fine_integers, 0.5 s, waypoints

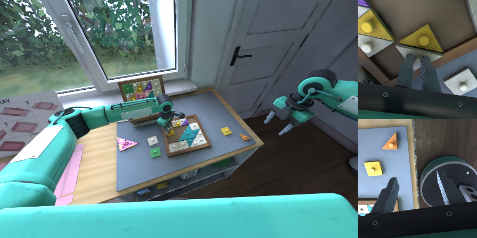R 432 -431 993, -1 0 -100, -92 -40 1, 60. L 578 49 808, 0 0 -100, -88 47 0, 13. Base. Head -2 49. Camera 133 -5 1403, 66 -2 -75, -4 -100 0
43237,-43123,99299,26232,-17207,-59,6024,57767,4932,80805,-16121,26951,-50,1341,0,0,0,-384,8491

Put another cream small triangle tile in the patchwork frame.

43242,-43126,99293,26223,-17201,-45,6024,57535,4950,79883,-16121,26951,-62,842,0,2,-1,-397,8491
